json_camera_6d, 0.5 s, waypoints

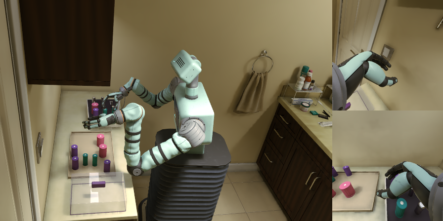R -330 -16 1843, -24 94 -23, -97 -24 3, 44, tips 12 11 104, 18 68 105, 3 68 105. L -330 45 1342, -96 6 29, 24 -40 88, 31, tips 13 -17 104, 18 -61 105, 4 -61 105. Base. Camera 2013, 14 -83 -53
{"right": {"position": [-0.330, -0.016, 1.843], "rotation": [0.029, -0.230, -0.973, -0.970, -0.241, 0.028], "gripper": 0.044, "thumb": [0.012, 0.011, 0.104], "index": [0.018, 0.068, 0.105], "middle": [0.003, 0.068, 0.105]}, "left": {"position": [-0.330, 0.045, 1.342], "rotation": [-0.164, -0.915, -0.369, 0.243, -0.399, 0.884], "gripper": 0.031, "thumb": [0.013, -0.017, 0.104], "index": [0.018, -0.061, 0.105], "middle": [0.004, -0.061, 0.105]}, "base": [0.000, 0.000, 0.000]}

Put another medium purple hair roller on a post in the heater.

{"right": {"position": [-0.412, 0.065, 1.690], "rotation": [-0.005, -0.262, -0.965, -0.973, -0.222, 0.065], "gripper": 0.058, "thumb": [0.013, 0.004, 0.104], "index": [0.018, 0.074, 0.105], "middle": [0.003, 0.075, 0.105]}, "left": {"position": [-0.330, 0.046, 1.341], "rotation": [-0.163, -0.915, -0.369, 0.243, -0.400, 0.884], "gripper": 0.031, "thumb": [0.013, -0.017, 0.104], "index": [0.018, -0.061, 0.105], "middle": [0.004, -0.061, 0.105]}, "base": [0.000, 0.000, 0.000]}
